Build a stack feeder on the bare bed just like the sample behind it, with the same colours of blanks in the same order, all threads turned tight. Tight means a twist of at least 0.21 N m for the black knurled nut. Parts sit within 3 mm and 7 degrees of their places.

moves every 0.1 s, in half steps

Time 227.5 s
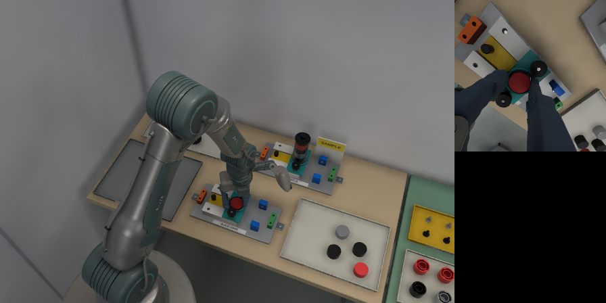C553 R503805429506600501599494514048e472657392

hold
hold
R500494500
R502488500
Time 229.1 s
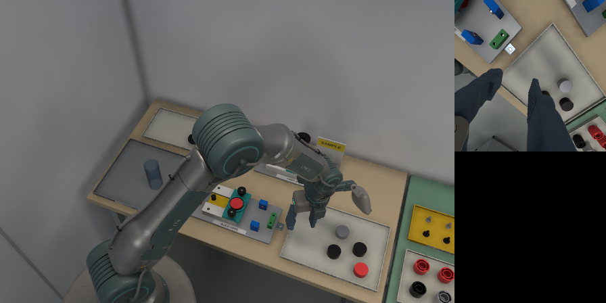C553 R554795404501600501599499514050e493661374

R612516444498500500500
R603526448498500500500
R581538460
R557546472
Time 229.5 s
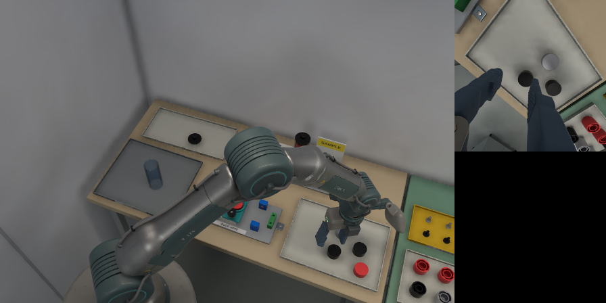C553 R572800394499600500599501515050e506672370

R527546485500500498500
R509540494
R500522500
hold
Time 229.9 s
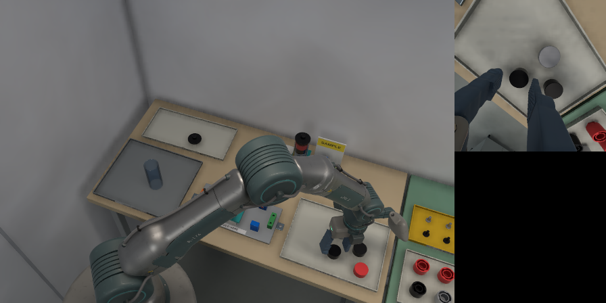C553 R576809393500600500599500515050e511678370

hold
hold
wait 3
R496498501
hold
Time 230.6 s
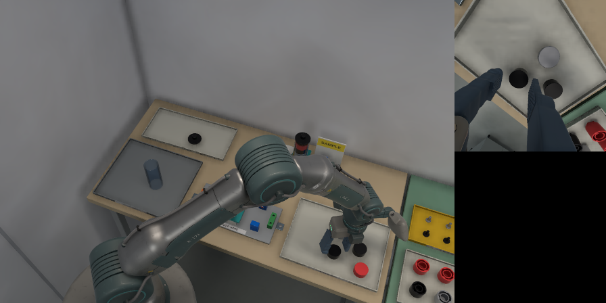C553 R576809393500600500599500515050e511678370

hold
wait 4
R495512497
R495528495
R493534496
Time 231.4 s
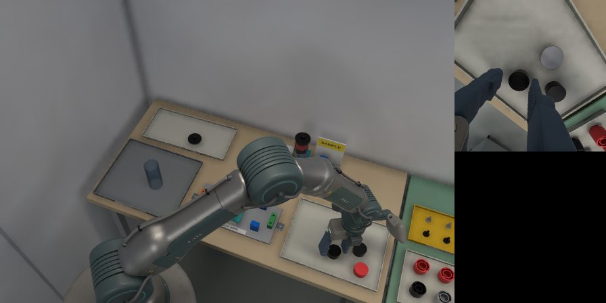C553 R576813392500600500599500515050e512679370

R493526498
R494512499
R496504499500500500460
R498498499500500500460
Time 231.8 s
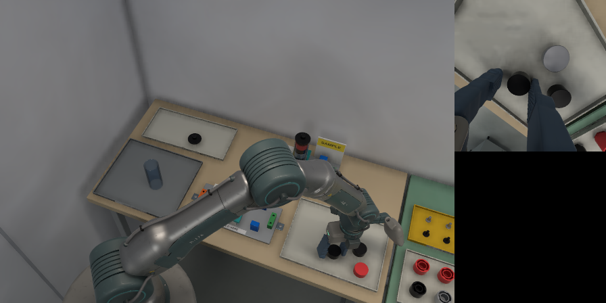C553 R575816392500600500599500515050e514681371

R498496499500500500460
R496496499500500500460
R496496499500500500490
R498498500500500500490
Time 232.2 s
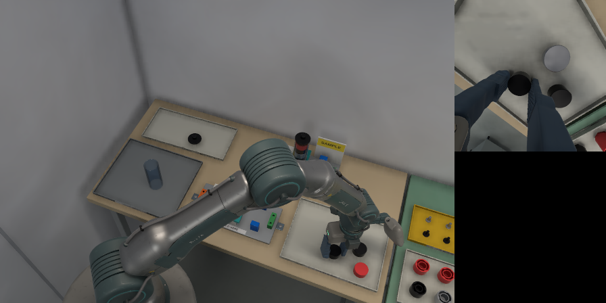C553 R575816392500600500599500515038e514681371

R498494500500500500490
R494476501
R488454503
R470442512
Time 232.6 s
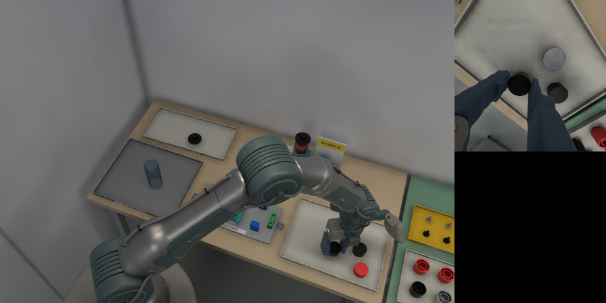C553 R575812393500600500599500515038e512679370

R448444523
R421452540
R399460552
R384468557
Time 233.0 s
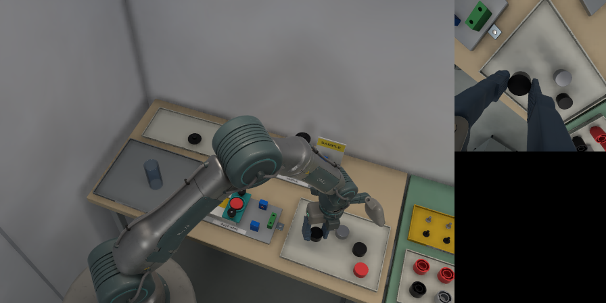C553 R558802401501600500599499515038e501668373

R380474556
R378478557
R377482559
R377484561
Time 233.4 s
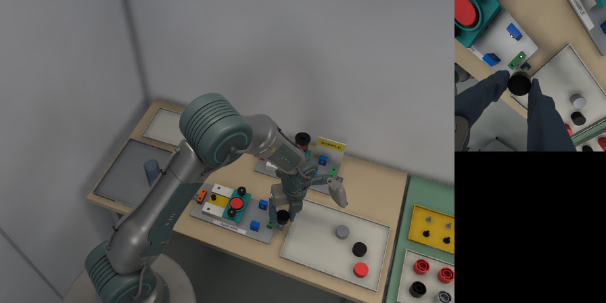C553 R534798413501600500599499514038e487659379

R377486559
R380490558
R386494555
R404502546500500502500
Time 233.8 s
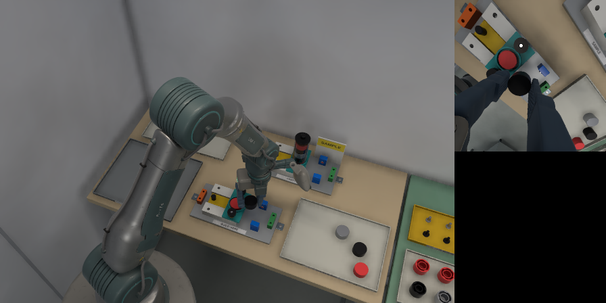C553 R511796425501600500599499515038e475654385

R426510535
R456520521
R478526510
R492518502
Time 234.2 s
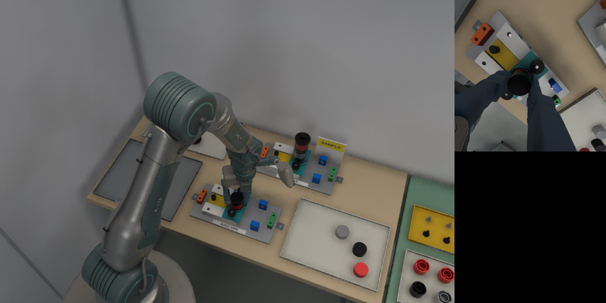C553 R503801429500600500599500515038e471655390

hold
hold
hold
R500498500
